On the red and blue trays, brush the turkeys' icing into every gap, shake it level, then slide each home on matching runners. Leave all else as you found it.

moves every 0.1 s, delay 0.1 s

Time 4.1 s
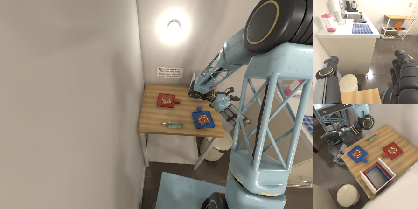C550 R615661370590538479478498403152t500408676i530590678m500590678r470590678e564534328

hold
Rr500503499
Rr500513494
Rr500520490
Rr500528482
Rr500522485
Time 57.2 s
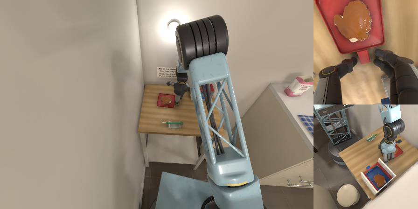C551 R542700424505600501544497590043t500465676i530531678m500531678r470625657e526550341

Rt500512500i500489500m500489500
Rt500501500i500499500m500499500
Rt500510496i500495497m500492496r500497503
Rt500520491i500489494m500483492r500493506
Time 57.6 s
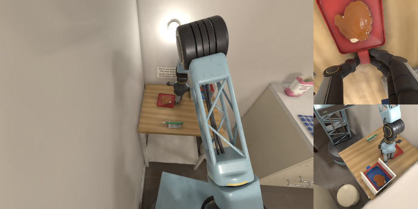C550 R542700424505600501544497590028t500472677i530520678m500524679r470625657e526550342

Rt500526489i500484493m500479491r500493506
Rt500524490r500492506
Rt500525490i500488496m500477491r500492506
Rr500492506
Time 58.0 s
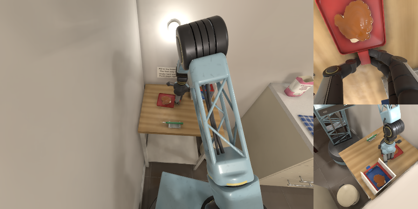C550 R542700424505600501544497590026t500474674i530515675m500523678r470618663e526550342

Rr500492505
Rr500492505
Rr500493505
Rm500476491r500492505
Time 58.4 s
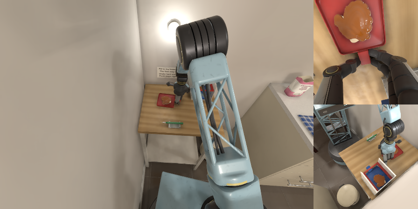C550 R542700424505600501544497590025t500475674i530515675m500523678r470607670e526550342

Rr500495503
Rr500501499
Rr500501499
Rr500499500
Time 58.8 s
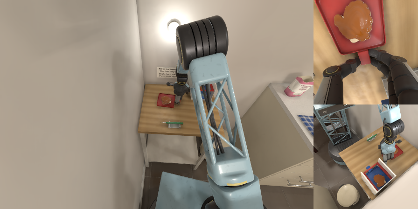C550 R542700424505600501544497590025t500475674i530515675m500523678r470601674e526550342

R499501499
R490500491r500497502
R478499483r500496502
R471498477
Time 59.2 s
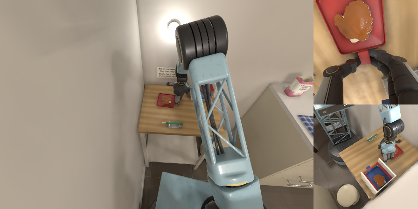C551 R540700423505600501544497590025t500475674i530516675m500524678r470601674e525549340

R475497478r500499500
R502497483t500524490r500499500
R522498491
R491499502r500498501e491503499
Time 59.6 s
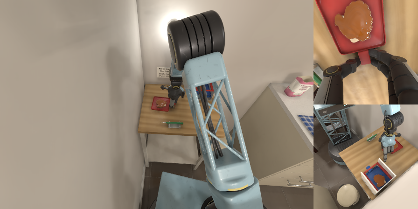C550 R533699414506600502544496590025t500475674i530515675m500524678r470597675e521545335

R451499508499500500500e470510498
R479500502
R537500494
R522499498
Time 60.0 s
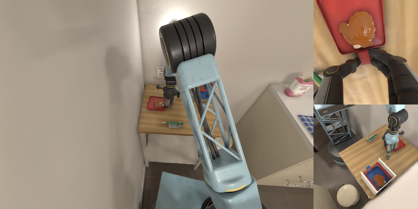C551 R527699415506600501544496590025t500475674i530515675m500524678r470596676e518546335

R469498505
R481499502
R530502495
R522498498
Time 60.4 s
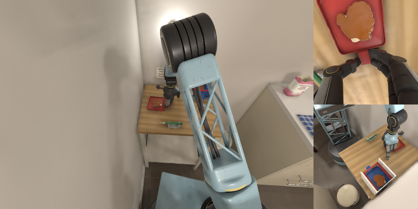C550 R527699415506600501543497590025t500475674i530515675m500524678r470596676e519546335

R473498503
R488500500
R527502496e512497501
R512501499
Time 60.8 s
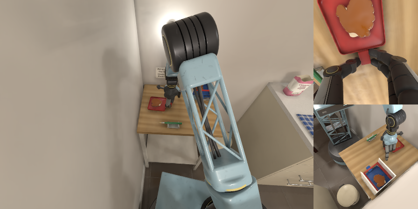C550 R526699416506600501544496590025t500475674i530516675m500524678r470596676e517546336

R469497504
R486499500
R530503495
R518500499
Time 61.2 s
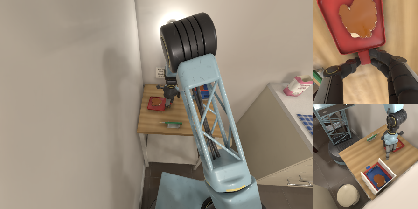C550 R526699415506600501543497590025t500475674i530516675m500524678r470596676e518546335

R470498504
R485499501t500523491i500487495r500499500
R528502495
R517500498
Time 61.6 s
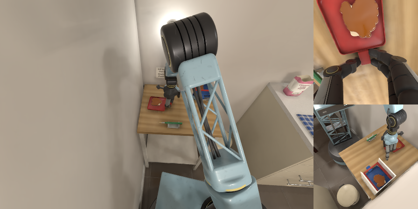C550 R526699416506600501543497590025t500475674i530515675m500524678r470595676e518546335

R471498504e478507498
R487499501
R528502495
R516500498
